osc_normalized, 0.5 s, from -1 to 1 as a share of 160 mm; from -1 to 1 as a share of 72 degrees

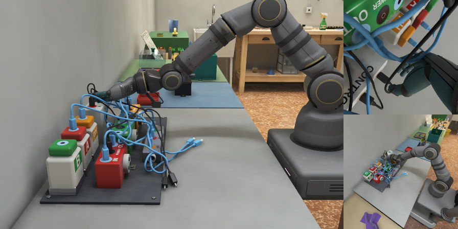R 692 -54 152, 83 -51 -23, 52 85 -2, 31, tips 13 16 104, 18 60 106, 3 60 105. Base. Camera 476 863 415, 0 -94 -33, -100 0 0

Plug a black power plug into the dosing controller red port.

[-0.541, 0.527, 0.000, 0.293, 0.144, -0.040, 0.25, -0.002, 0.013, 0.000, 0.000, 0.008, -0.006, 0.000, 0.000, 0.000, 0.000, 0.000, 0.000]
